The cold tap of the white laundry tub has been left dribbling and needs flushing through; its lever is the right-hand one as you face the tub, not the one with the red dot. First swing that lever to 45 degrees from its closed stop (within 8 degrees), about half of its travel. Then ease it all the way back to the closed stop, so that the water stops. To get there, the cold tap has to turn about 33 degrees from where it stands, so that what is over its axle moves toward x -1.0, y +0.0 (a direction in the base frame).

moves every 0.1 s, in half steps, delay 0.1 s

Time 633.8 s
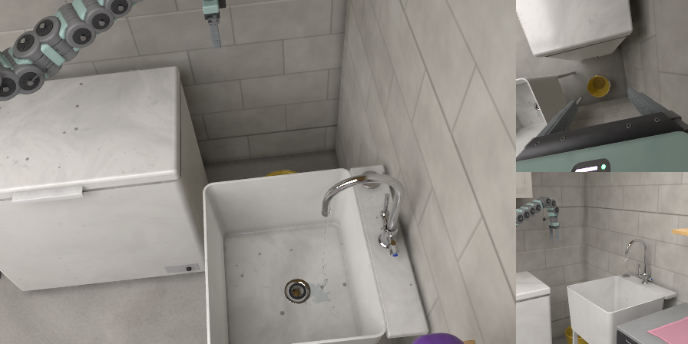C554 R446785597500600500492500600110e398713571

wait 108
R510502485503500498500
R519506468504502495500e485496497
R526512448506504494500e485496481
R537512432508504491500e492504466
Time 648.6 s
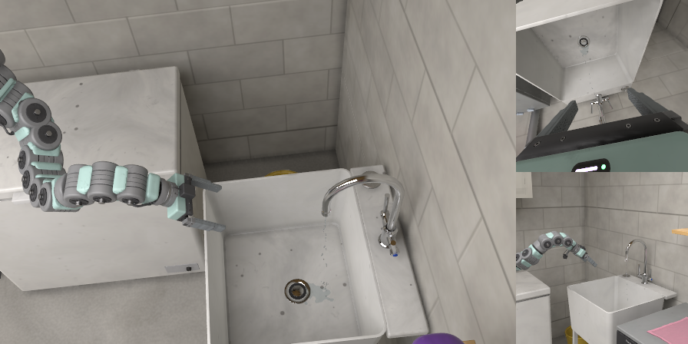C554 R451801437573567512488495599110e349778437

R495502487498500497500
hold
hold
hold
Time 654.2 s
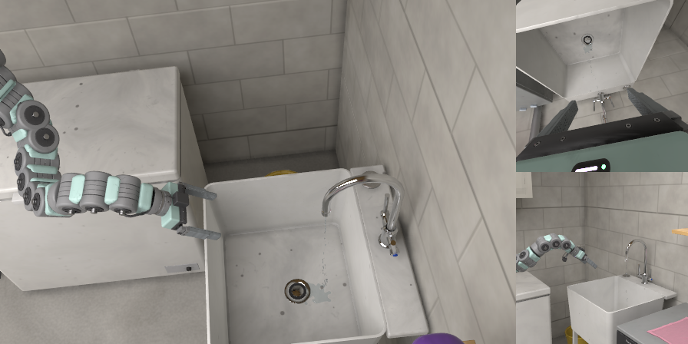C554 R450802434575566511488497599110e347779437

hold
hold
hold
hold
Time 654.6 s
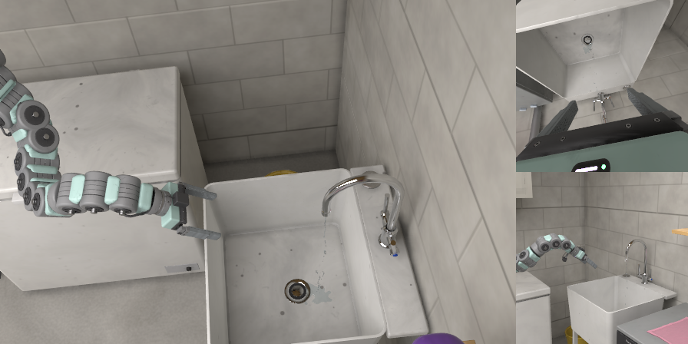C554 R450802434575566511488497599110e347779437

hold
hold
B502496502
B505488505
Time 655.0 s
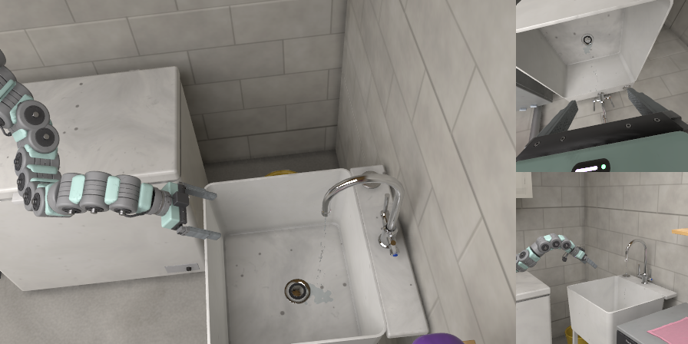C554 R450802434574566511488497599110e348779436

B509480508
B513474511
B516467514
B519461517
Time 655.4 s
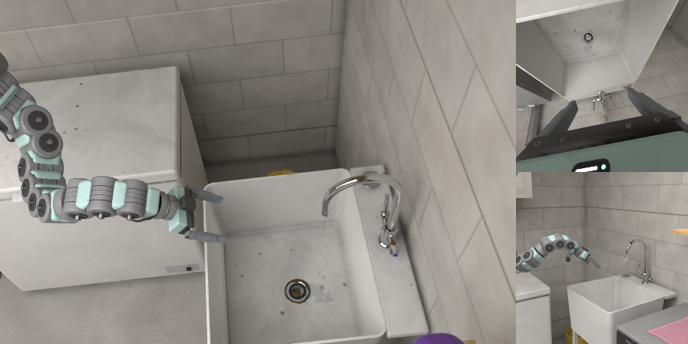C554 R457802430574566513485497599110e356779428

B521455519
B524451521
B526447523
B527444525
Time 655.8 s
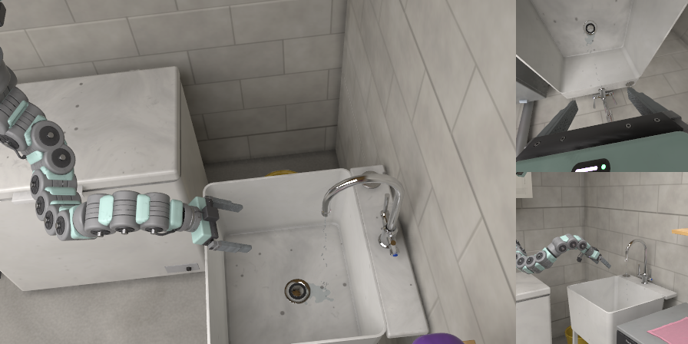C554 R473802422573566518479497598110e374779413

B528441525
B530439526
B530439526
B530439526
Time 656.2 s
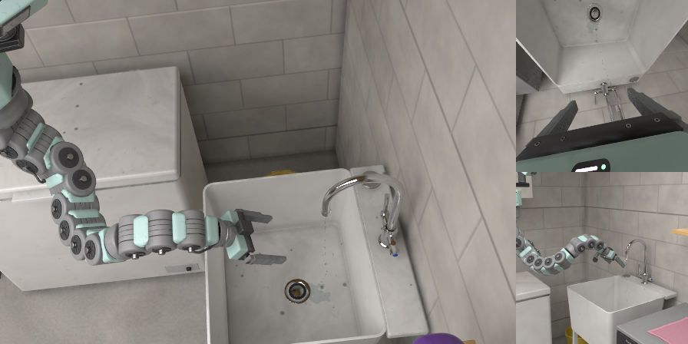C554 R495801413572566524471497596110e397779396

B529440526
B528443525
B527446524
B525449522
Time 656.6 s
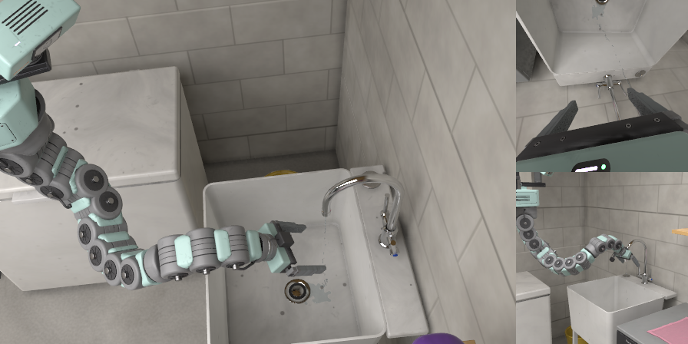C554 R517802406569566529464497593110e420779381

B522454520
B519459517
B517465515
B514471513
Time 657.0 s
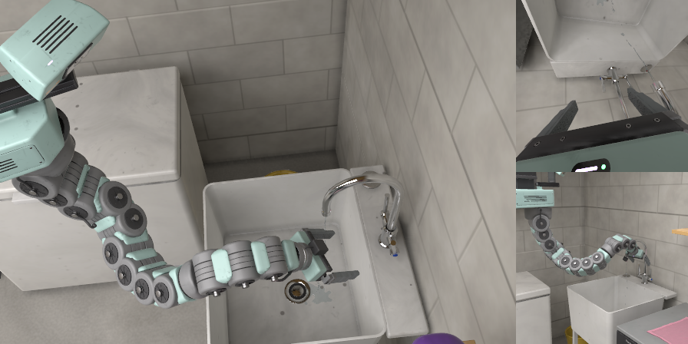C554 R534801402567566534458497591110e438779372

B510478510
B507485506
B503493503
hold
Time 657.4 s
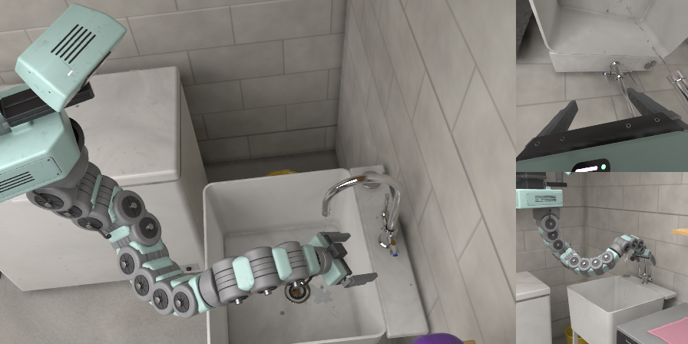C554 R542801401567566535456497590110e445779369

hold
hold
hold
hold
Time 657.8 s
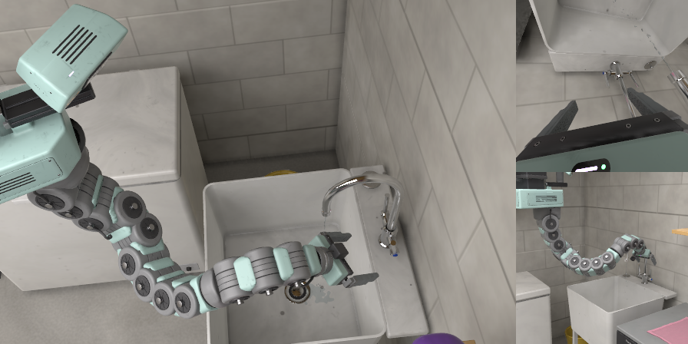C554 R542802401567566535455497589110e444779369

hold
hold
hold
hold
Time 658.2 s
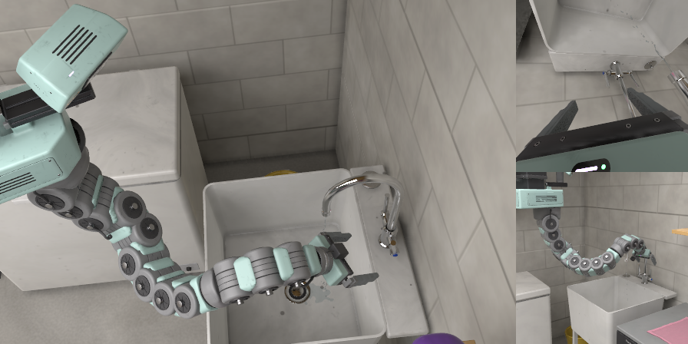C554 R542801401567566535455497589110e444779369

hold
hold
hold
hold
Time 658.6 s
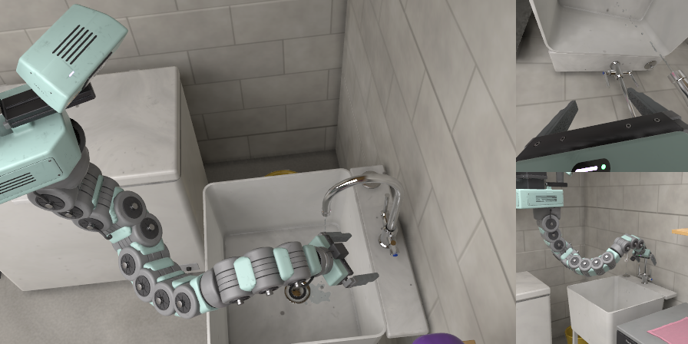C554 R542802401567566535455497589110e444779369

hold
hold
hold
hold
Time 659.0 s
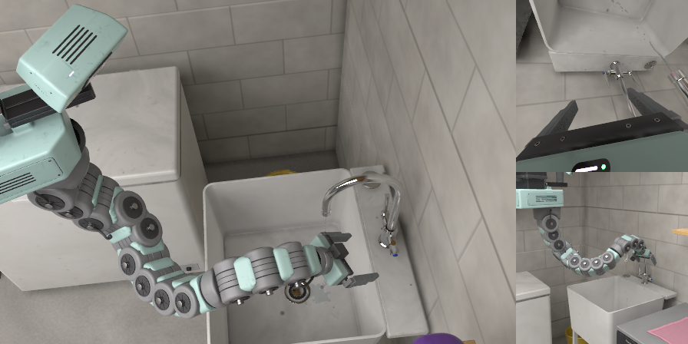C554 R542802401567566535455497589110e444779369

hold
hold
hold
hold
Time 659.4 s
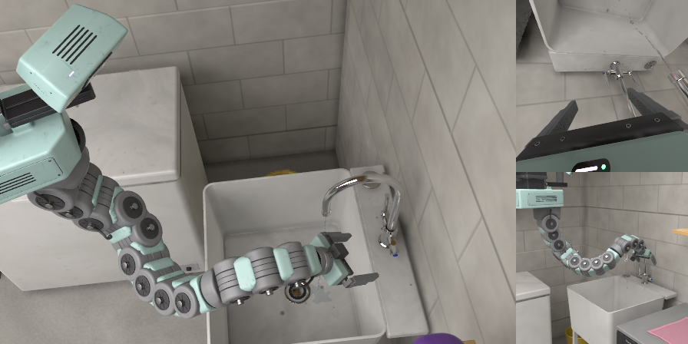C554 R542802401567566535455497589110e444779369

hold
hold
hold
hold
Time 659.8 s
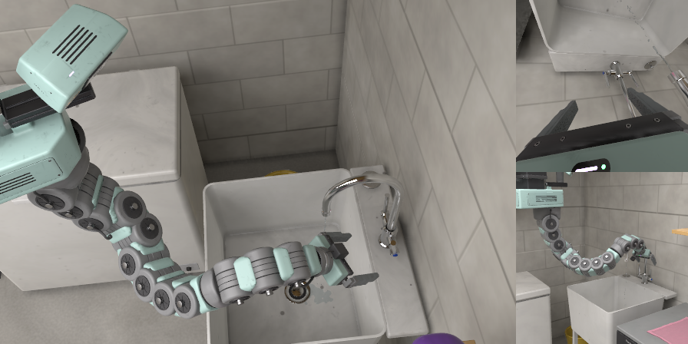C554 R542802401567566535455497589110e444779369

hold
hold
hold
hold
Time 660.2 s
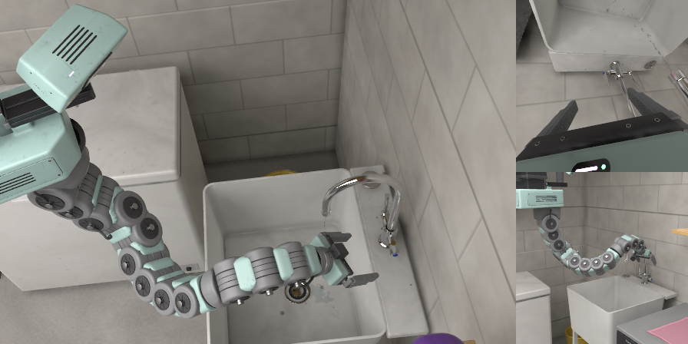C554 R542801401567566535455497589110e444779369

hold
hold
hold
hold
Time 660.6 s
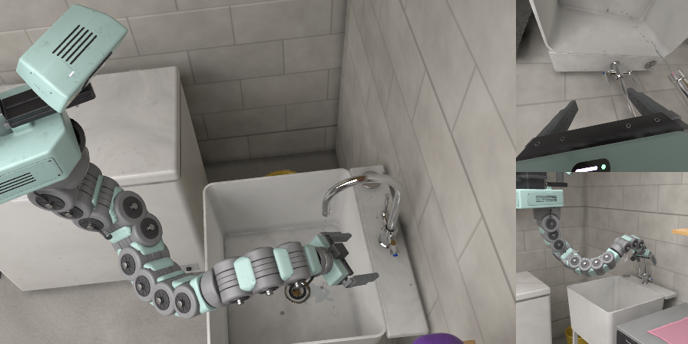C554 R542802401567566535455497589110e444779369

hold
hold
hold
hold
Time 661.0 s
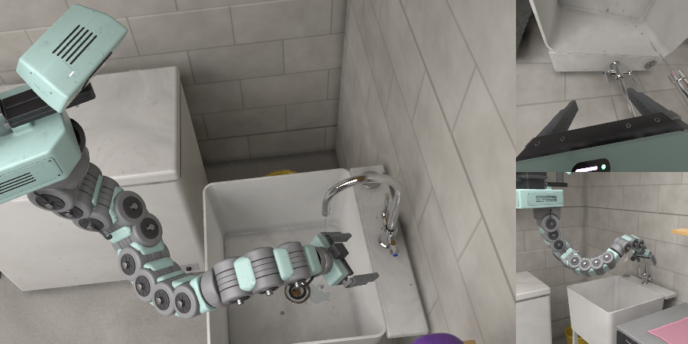C554 R542802401567566535455497589110e444779369

hold
hold
hold
hold
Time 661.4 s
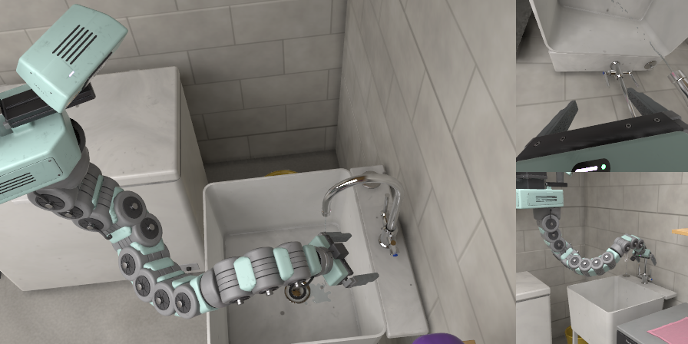C554 R542802401567566535455497589110e444779369

hold
hold
hold
hold
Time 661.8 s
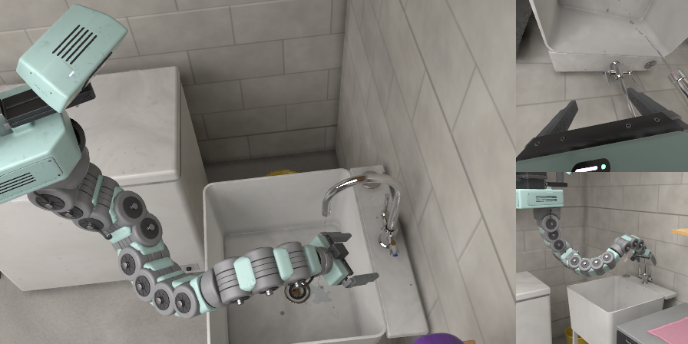C554 R542801401567566535455497589110e444779369

hold
hold
hold
hold
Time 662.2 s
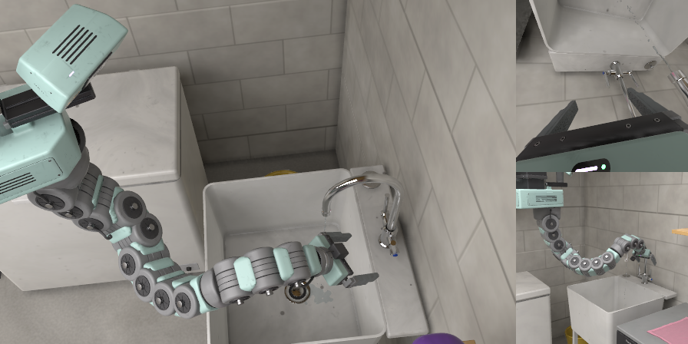C554 R542802401567566535455497589110e444779369

hold
hold
hold
hold
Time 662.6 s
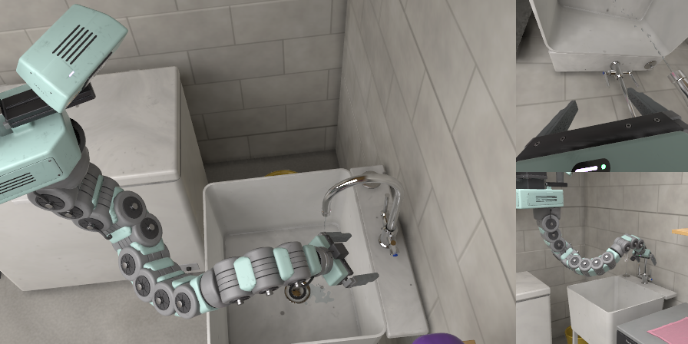C554 R542802401567566535455497589110e444779369

hold
hold
hold
hold
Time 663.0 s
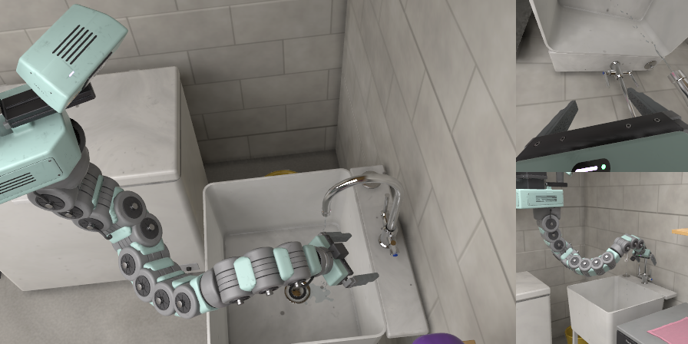C554 R542802401567566535455497589110e444779369

hold
hold
hold
R513514511500500500460
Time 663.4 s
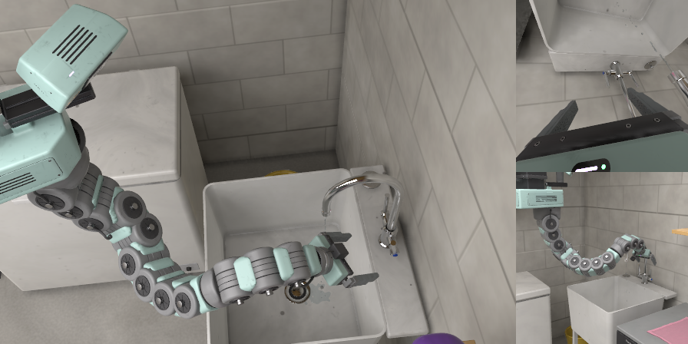C554 R542802401567566535455497589110e444779369

R527528524500500500460
R541542536500498500460
R551554540500500500460
R556558546500500500460
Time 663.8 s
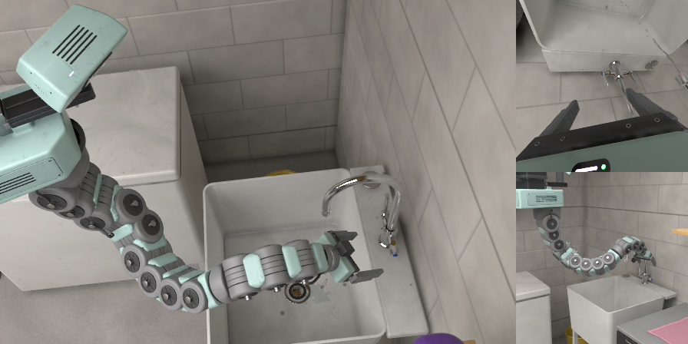C554 R549808406566566537454496589095e451784377

R557556548500500500460
R557556543497500499460
R555558544497500499460
R551554537
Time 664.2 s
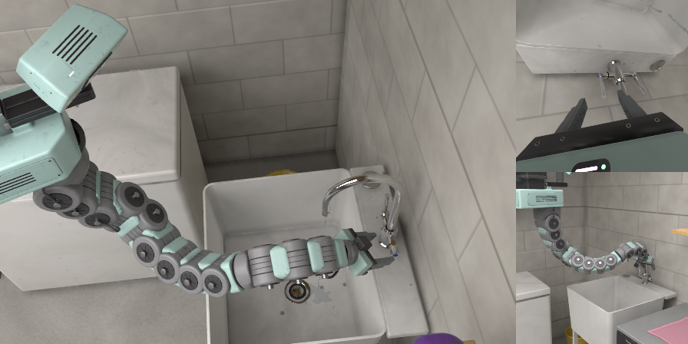C554 R561821416565566537453496588059e461788391

R546550529
R538540522
R532528516500502500490
R521524509
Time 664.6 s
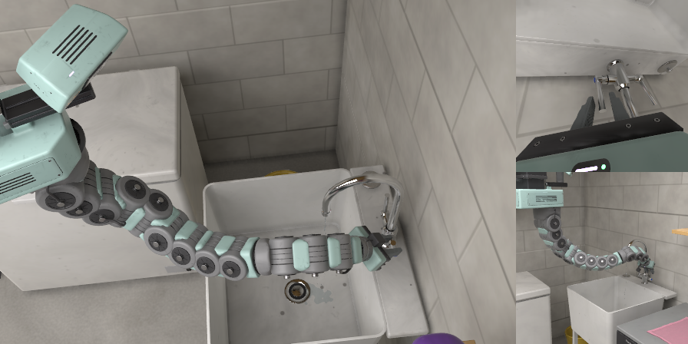C554 R571830423565566537453496588029e468789400

R513516506
R506508503
hold
hold
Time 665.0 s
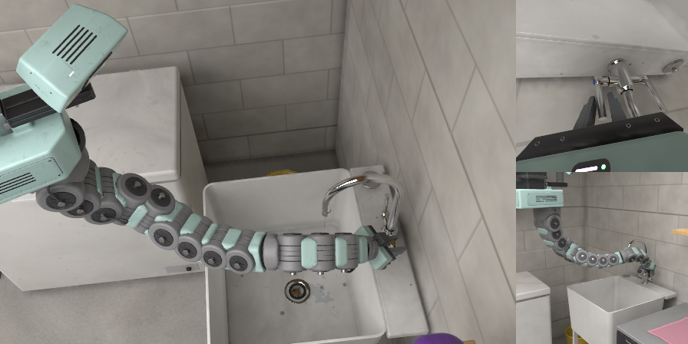C554 R573833424565566537454496588027e470789402

R500500500500500500473
hold
hold
hold
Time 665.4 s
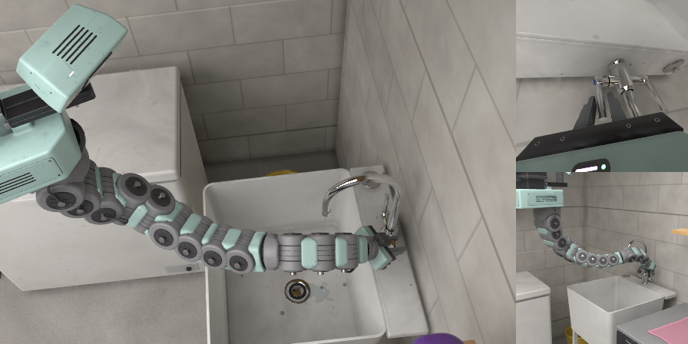C554 R573833424565566537454496588027e470789402

hold
hold
hold
R501500502500500500500
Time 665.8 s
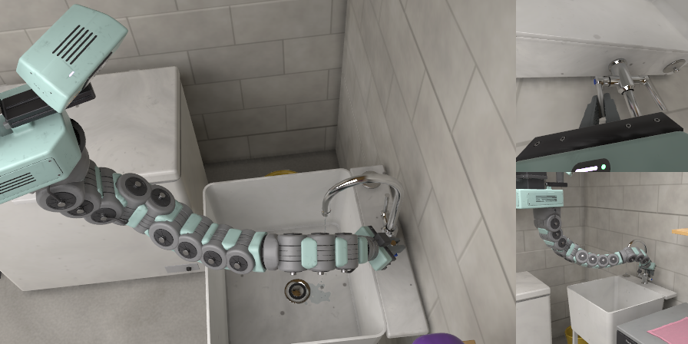C554 R573833424566566536454497589013e470789402

hold
hold
hold
hold
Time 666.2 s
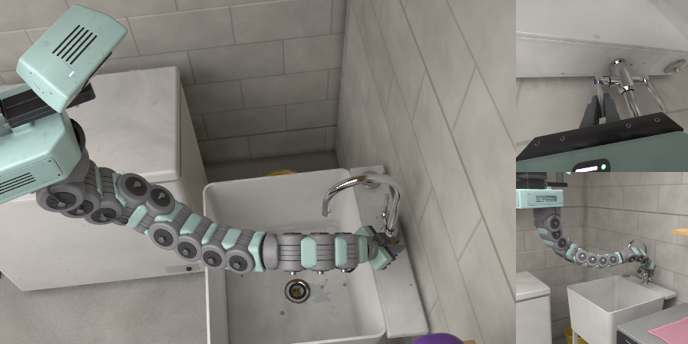C554 R573833424566566536454497589013e470789402

hold
R498500501501500495500
R497500502502500487500
R494498501502500480500
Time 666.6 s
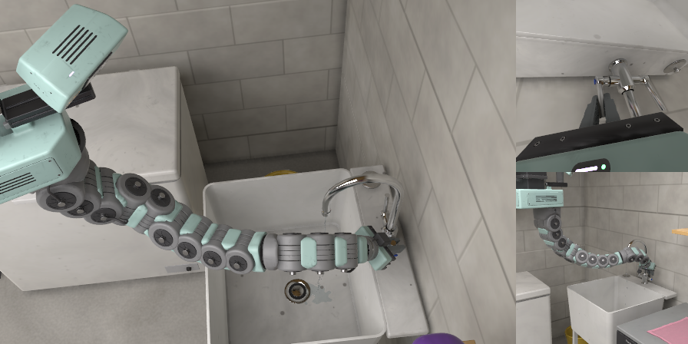C554 R573833423567565536454498589013e467792401

R491500501503500473500
R488500503503500466500
R487502501504500463500
R485502502502498464500
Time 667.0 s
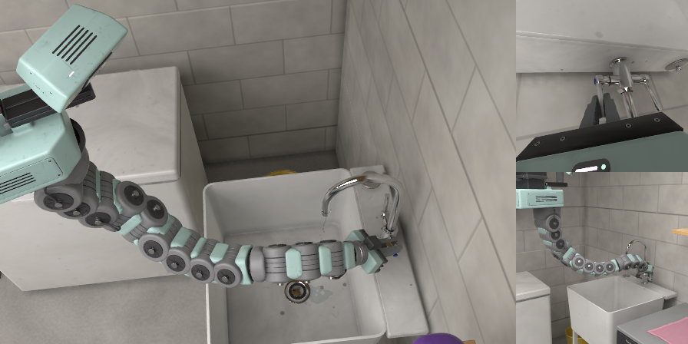C554 R571833423580547538454506589013e456807397

R485504502502498467500
R485506502503500468500
R487506501502500471500
R489506502501500478500
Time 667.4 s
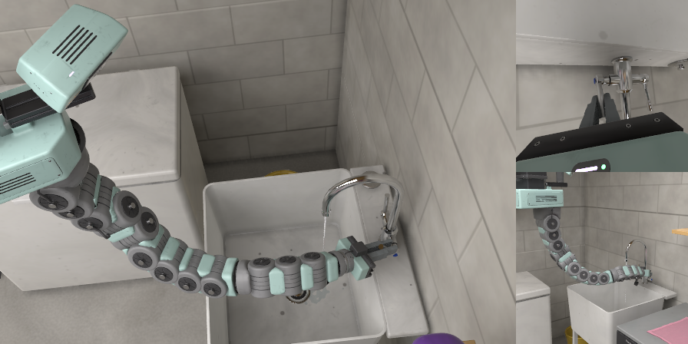C554 R568833423589525539457515589013e447820399

R491504501499500487500
R494504501499500494500
hold
hold
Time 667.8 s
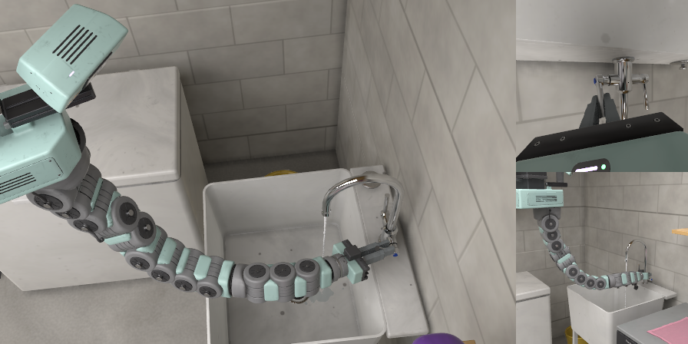C554 R567833423591516539458519589013e445822400

hold
hold
hold
hold
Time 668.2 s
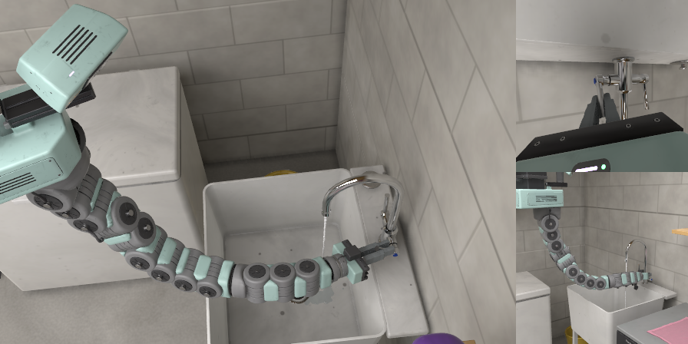C554 R567833423591516539458519589013e445822400

hold
hold
hold
hold
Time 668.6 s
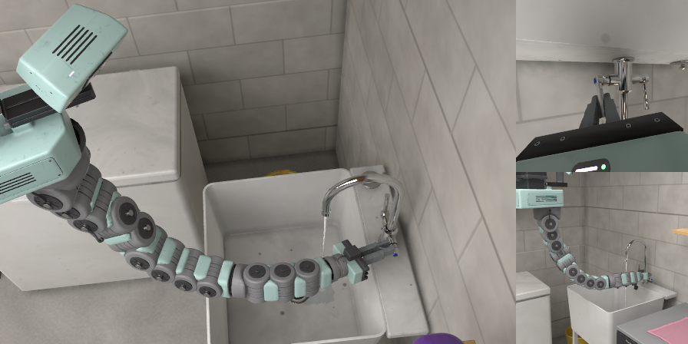C554 R567833423591516539458519589013e445822400

hold
R498504501499500505500
R501502502498500513500
R504502502497500523500
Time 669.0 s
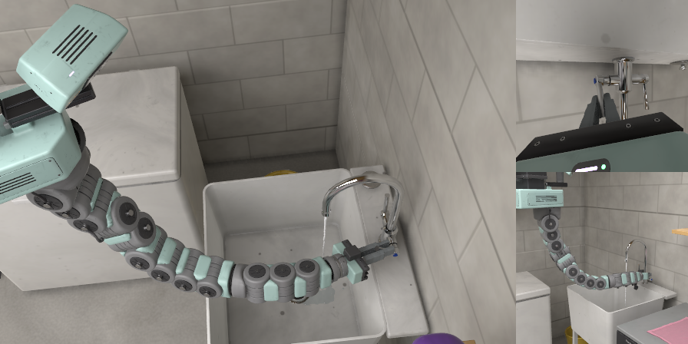C554 R567833423590518539458518589013e446821400

R507500505496500530500
R512498505498500536500
R515498505499498538500
R516498504499498538500
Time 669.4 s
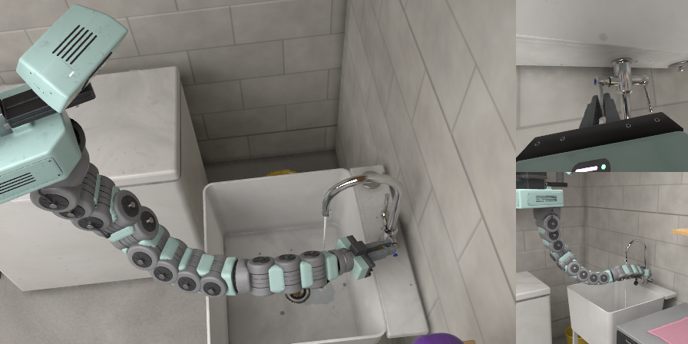C554 R569833423584540537455511589013e454809397

R516500504499500538500
R516500504499500535500
R515502503499500535500e566414531
R515502503498500533500
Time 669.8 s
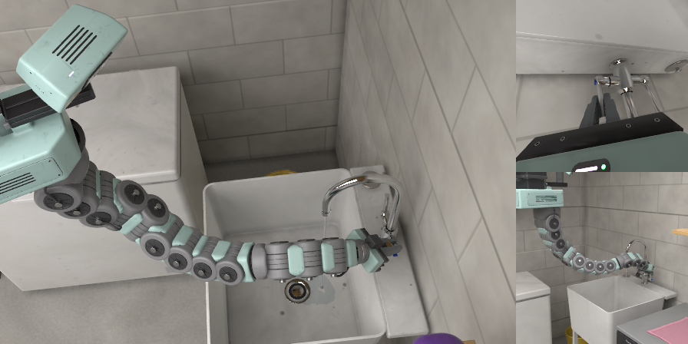C554 R572833423570562536454500589013e468791401

R514504501497500532500
R512504500498500529500
R510506501499500526500e562410524
R507506500499500519500e553422511
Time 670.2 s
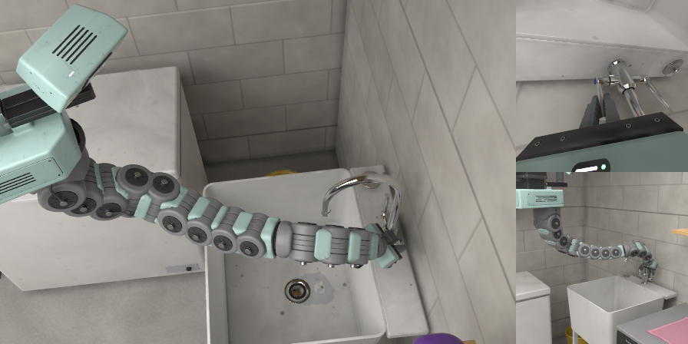C554 R575834424554576536455490589013e483771408

R503504501499500514500
R502502503500498512500
hold
hold
